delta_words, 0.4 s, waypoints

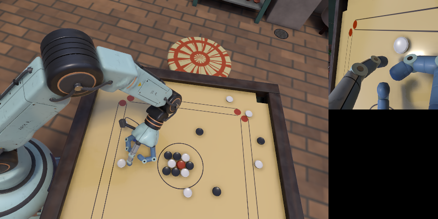R -53 759 220, -45 61 -66, 35 79 50, 10, tips 0 0 146, 17 9 109, -16 10 108. Base. Camera 800, 7 87 49, 100 -8 0

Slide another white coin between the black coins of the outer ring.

R left 33 down 4 away 6 ccw 4 tipleft 1 open 1t500500500i500500500m500500501 B500500500
